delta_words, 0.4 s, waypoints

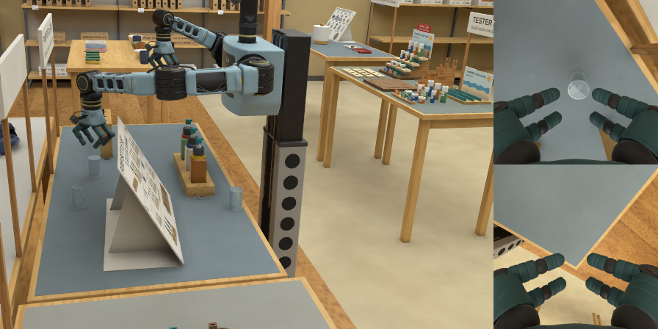R -319 478 2276, 0 100 0, -76 0 65, 25, tips 19 -21 109, 19 21 109, -19 21 109, -19 -21 109. L -477 626 1748, 0 100 0, -87 0 50, 37, tips 19 27 111, 19 -27 111, -19 -27 111, -19 27 111. Base. Camera 728, 2 35 94, 100 -5 0

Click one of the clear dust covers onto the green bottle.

R right 0 open 1t500500500i500500500m500500500r500500500 L left 2 down 69 away 6 tipaway 0 open 1t500500500i500499500m500500500r500500500 B500500500
